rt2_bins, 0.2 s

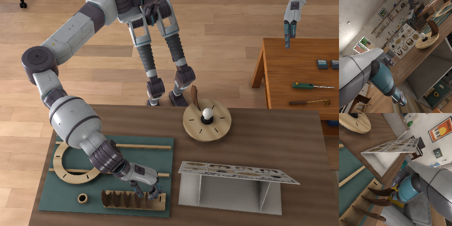R 877 -421 174, 30 -16 -94, 40 92 -3, 15, tips 21 40 153, 34 76 154, 9 76 155. L 501 435 235, 37 -7 -93, -70 63 -32, 83, tips 21 14 152, 22 -125 154, 8 -54 93. Base. Camera 1276 -447 1394, -48 17 -86, 40 91 -4

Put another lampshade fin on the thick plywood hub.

0 128 128 117 128 128 128 223 128 128 128 128 128 128 128 128 128 128 128 128 128 128 128 77 128 128 128 128 128 128 128 128 128 128 128 128
